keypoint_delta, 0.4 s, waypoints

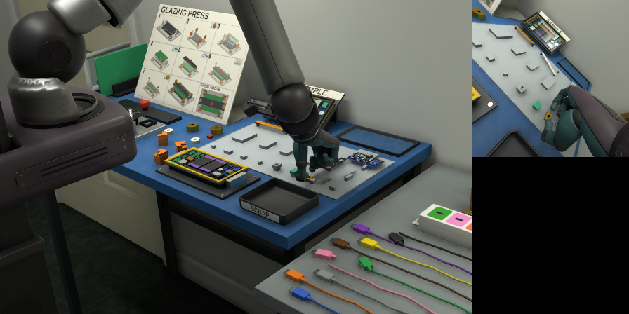R 103 610 1191, -4 100 1, 51 1 86, 10, tips 17 29 107, 18 65 108, 7 44 74, -10 40 66, -21 39 60. Base. Camera 617, -3 42 91, 100 8 0

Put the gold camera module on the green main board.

R500509501504500503500500495t500500499i500500500m500500500r500500500l500500500 B500500500
